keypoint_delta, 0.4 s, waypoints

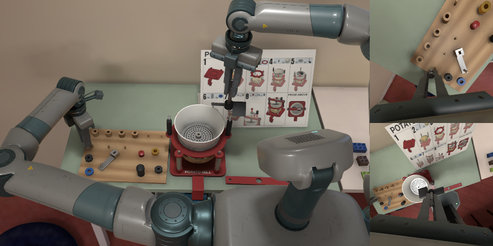R 147 786 796, 0 100 0, 88 0 -48, 10. L -344 1086 836, 0 100 0, 64 0 -77, 19. Base. Camera 1131, 1 76 65, 100 -1 0

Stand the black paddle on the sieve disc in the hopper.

R423563514508499496490499507 L500500500493500508507500492 B500500500
